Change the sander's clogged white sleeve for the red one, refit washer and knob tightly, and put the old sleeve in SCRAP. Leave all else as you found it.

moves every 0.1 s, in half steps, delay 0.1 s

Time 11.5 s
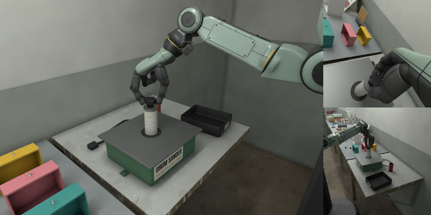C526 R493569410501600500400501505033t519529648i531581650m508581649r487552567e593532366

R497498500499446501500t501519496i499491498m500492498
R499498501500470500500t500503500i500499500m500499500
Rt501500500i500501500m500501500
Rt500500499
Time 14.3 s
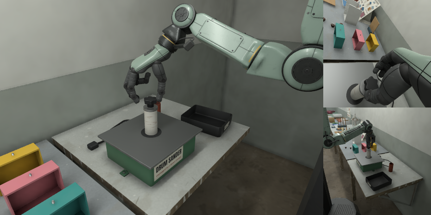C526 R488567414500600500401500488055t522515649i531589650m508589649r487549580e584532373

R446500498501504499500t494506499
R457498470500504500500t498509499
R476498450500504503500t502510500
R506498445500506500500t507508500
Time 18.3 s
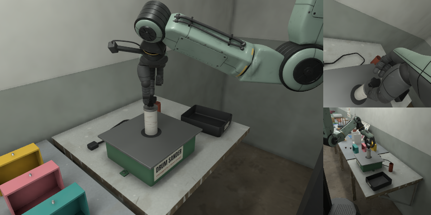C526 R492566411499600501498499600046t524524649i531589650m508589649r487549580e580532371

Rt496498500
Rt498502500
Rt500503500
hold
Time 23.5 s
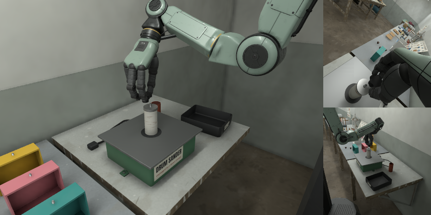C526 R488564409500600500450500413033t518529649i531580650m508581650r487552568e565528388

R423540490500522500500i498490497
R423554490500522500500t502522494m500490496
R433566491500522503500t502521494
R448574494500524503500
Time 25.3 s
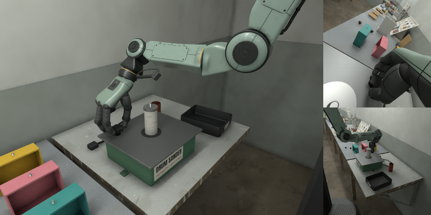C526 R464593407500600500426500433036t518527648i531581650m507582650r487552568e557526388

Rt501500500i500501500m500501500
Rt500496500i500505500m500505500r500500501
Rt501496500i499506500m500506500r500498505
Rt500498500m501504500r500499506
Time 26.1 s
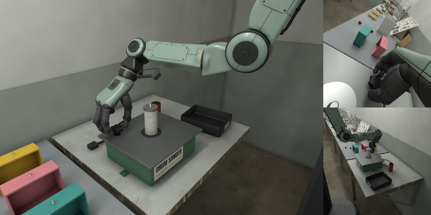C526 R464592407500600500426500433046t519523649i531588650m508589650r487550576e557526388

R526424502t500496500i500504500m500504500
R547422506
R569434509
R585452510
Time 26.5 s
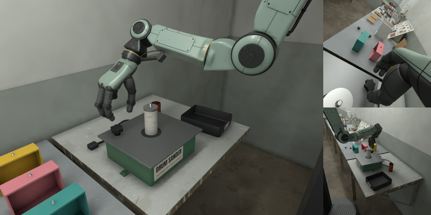C526 R470577407499600500426499433055t519519649i531593650m508594650r487548579e562528386

R589472511
R579492510t501500500
R557506507
R533520504t501503500i500499500m500499500
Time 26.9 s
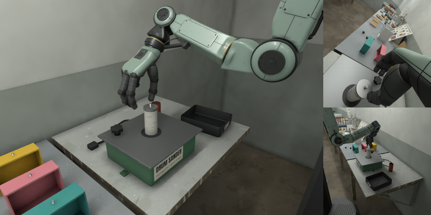C526 R488569409499600500426499433057t519518649i531594650m508594650r487548579e573531381

R513530501t500507500i500497500m500497499r500500499
R501526501t500501500i500499500m500499500r500500501
R500512500m500499500
Rr500500501
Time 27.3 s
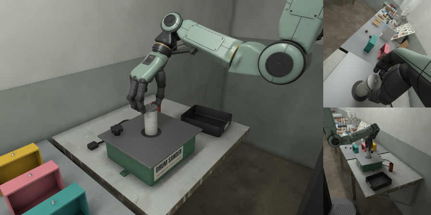C526 R492574410500600500426499433051t520522649i531592650m508592650r487548579e576531379

hold
hold
Rt500503500i500497500m500496500
Rt500507500i500493500m500493500
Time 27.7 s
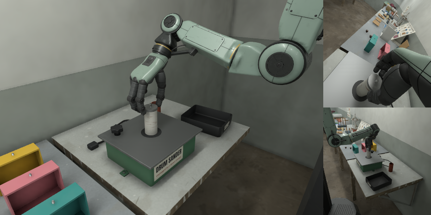C526 R493575410500600500426500433052t519521649i531592650m508591650r487548580e576531379

Rt500510500i500490500m500495500
Rt500499500i500495500m500495500
R500500500t500499500i500499500m500499500
Rt501506499i500498499m500497499r500500498
Rt501514498i499495499m500496499r500500496
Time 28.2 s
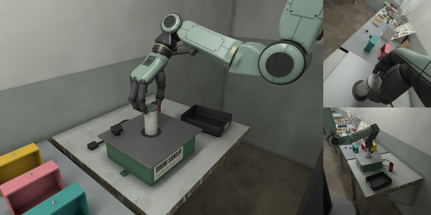C526 R493575410500600500426500433044t519522649i531585650m508585650r487548580e576531379

Rt501517497i499494499m500494498
R500492500i499494499r500500496
R500480500t501516497i499492499m500492498r500500497
R499470501r500500497
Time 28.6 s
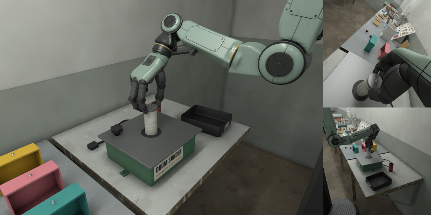C526 R493574410500600500426500433040t520526649i531585650m508585650r487548576e576531379

R497468500r500500497
R490474499r500501497
R477488498
R457504495r500501497
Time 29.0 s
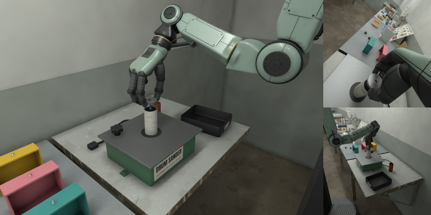C526 R492568410500600500426500433040t520526649i531584650m508585650r487549572e575531381

R436518491
R423530490
R418540490r500502498
R423548490
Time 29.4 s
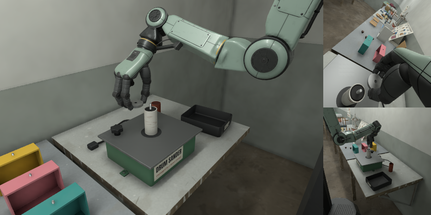C526 R479571408500600500426500433040t520526649i531584650m508585650r487550569e567529384

R433554491
R455554495
R479546496
R493538499
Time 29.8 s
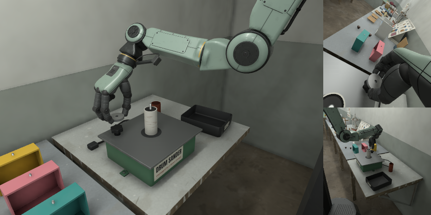C526 R464583406501600499426500432040t520526649i531584650m508585650r487552567e557526388

R500532500
R501522501
R503510500
R500502500
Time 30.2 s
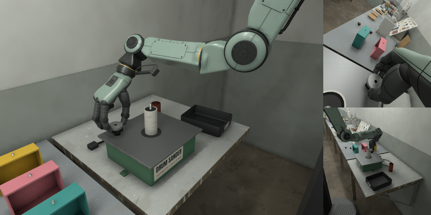C526 R463590406500600500426500433040t520526649i531584650m508585650r487552567e556526388

hold
hold
Rt500508499i500496499m500496499
Rt500499500i500499500m500499500
Ri500501500m500501500
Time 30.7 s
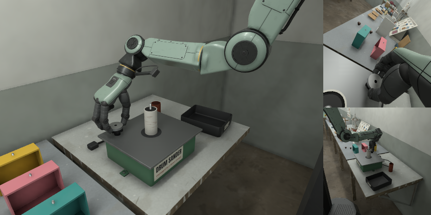C526 R463590406500600500426500433040t519525649i531584650m508585650r487552567e556526388

hold
Rt501500500i500502500m500501500
Rt500499500m500502500
Rt500497500i500504500m500504500
Rt500497500
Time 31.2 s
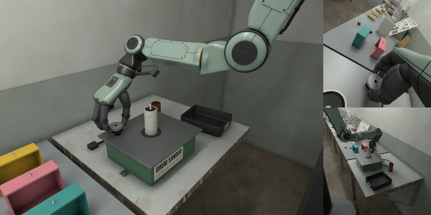C526 R463590406500600500426500433044t520523649i531586650m508587650r487552567e557526388

Rt500499500i500504500r500498504
Rt500501500i500502500r500497507
R500488500t500499500i500502500m500502500r500497508
R501466499503498503500r500499507
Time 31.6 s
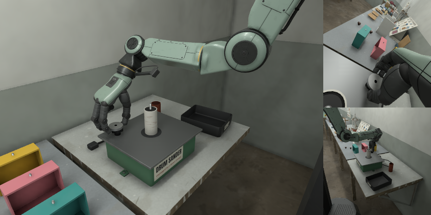C526 R463590406500600500426500433050t520521649i531591650m508590650r487549573e557526388

R511444500507494507500t500498500i500502500m500503500r500500505
R530430501512488514500t500498500
R552430503516484518500r500500502
R578444506517482519500
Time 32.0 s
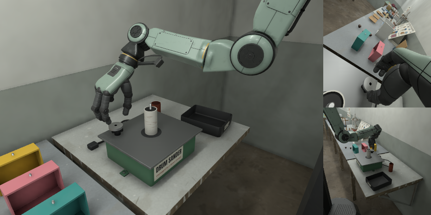C526 R466579407493600505429499429054t519520649i531593650m508593650r487548579e561528385

R592466508519480521500
R595486508517482519500
R584502508514484517500
R564514506513488512500
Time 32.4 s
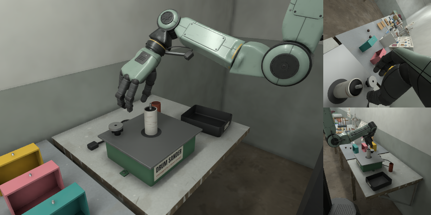C526 R484570408476596517440499420055t519519649i531593650m508593650r487548580e579532376

R540526505509492508500t500502500i500499500m500499500
R517536503
R504540501t500501500
R499540501t500505499i500497499m500497499r500500499
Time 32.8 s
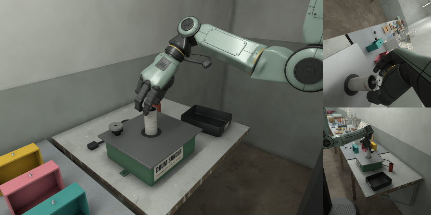C526 R493575409467592520446499416054t520520649i531592650m508593650r487548580e588532369

R500530500t500501500i500498500m500498500r500501500
R500514500t500503500i500498500m500498500r500501500
Rt500507499i500496499m500496499r500500498
Rt500499500i500501500m500499500r500499500
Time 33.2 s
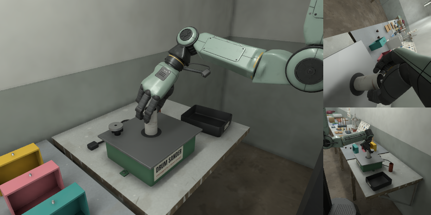C526 R493582410468593520446500416049t520522649i531590650m508591650r487549579e588532369

Rt500498500i500501500m500501500
Ri500500501m500499501
Ri500495500m500495500
Ri500491500m500491500
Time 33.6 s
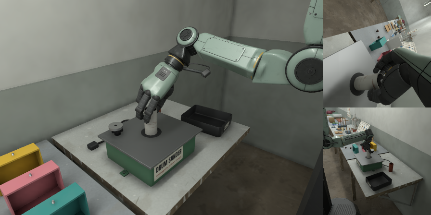C526 R493582410468592520446500416048t520523648i531589650m508589650r487548579e588532369

Ri500494500m500495500
Ri500495500m500495500
Rt500503500i500499499m500500499
Rt500509499i499497499m500497499r500501498
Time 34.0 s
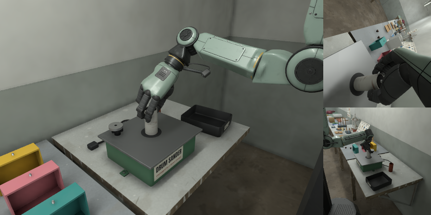C526 R493582409468592520446500416040t520523648i531582650m508581650r487548579e588532369

R501500501t501515498i499494499m500495498r500500496
R501494501t501512498i499494499
R500474500t501513498i499491498m500493498r500500496
R500452500m500492498r500500497
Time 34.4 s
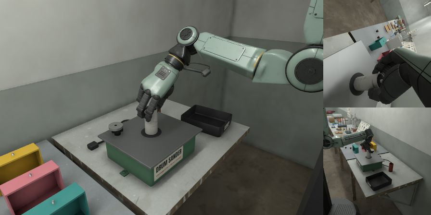C526 R493580410468593520446500416036t520527648i531582650m508581649r487548576e588532369

R500440500t501513498i499491498r500500497
R500434500t501515497i499491498r500501497
R500432500t501517496i499490497m499492497r500501497
R501432501t501519496m499491497r500501497
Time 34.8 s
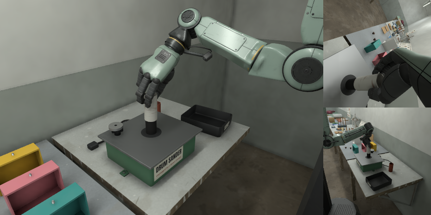C526 R493565410468592521446500416035t520526648i531581650m508580650r487549571e586532371

R501432501r500501497
R501436504500502500500i499490498
R513452512500508500500r500502499
R529470525500512500500
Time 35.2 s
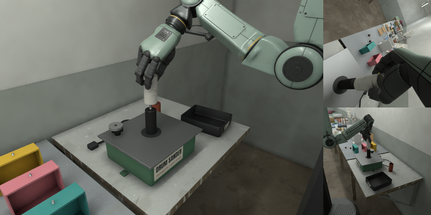C526 R494552410468592521444500417035t519527648i531581650m508580649r487550568e584532373

R546492542500518500500
R560512553499522499500
R568530560499522499500
R569540564501524499500
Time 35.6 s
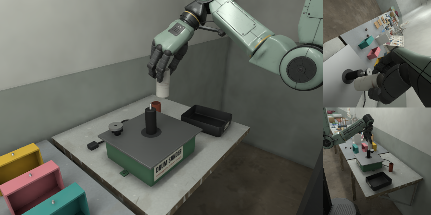C526 R505551420471592525433499426035t519526648i531581650m508580649r487552568e586532371

R569546564501526499500
R569550561501526499500
R568552560503526497500
R565554560503526497500
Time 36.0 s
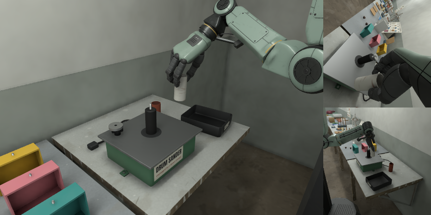C526 R521562434476593529420499440035t519526648i531581650m508580649r487552568e589532365

R565558560501526499500
R565560560501526499500
R563562558503526497500
R562562557503526497500
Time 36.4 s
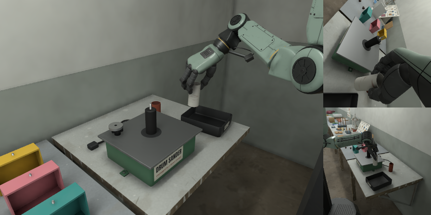C526 R536574448483593534410499457035t519526648i531581650m508580649r487552568e588532363

R560564555501526499500
R559566554501526499500
R553568549501526499500
R545566540501522499500
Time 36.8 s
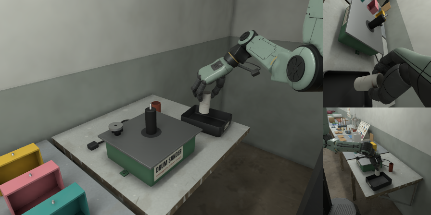C526 R549589460490593536403499475035t519526648i531581650m508580649r487552568e587532365

R526558525503514497500
R510550510503508497500
R501544501
R500538500
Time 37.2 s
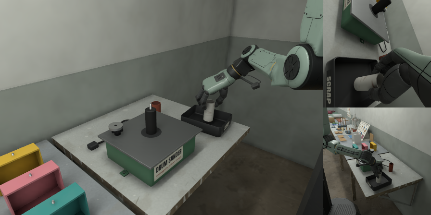C526 R554601465494592538401500484035t519526648i531580650m508580649r487552568e587532368

R500522500
hold
hold
Rt501514497i499492498m500494498
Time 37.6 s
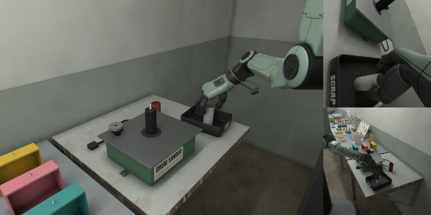C526 R554605465494592538401500484035t519526648i531580650m508580649r487552568e587532368

Rt500505499i500497499m500498499
Rt500499500i500501500m500501500
hold
Ri500501500m500501500
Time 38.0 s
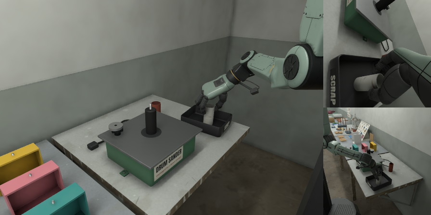C526 R554605465494592538401500484038t519524649i531582650m508581650r487552568e587532368

Rt501500500i500501500m500501500
Rt500498500i500503500m500503500
Rt500496500i500504500m500504500
Rm500503500
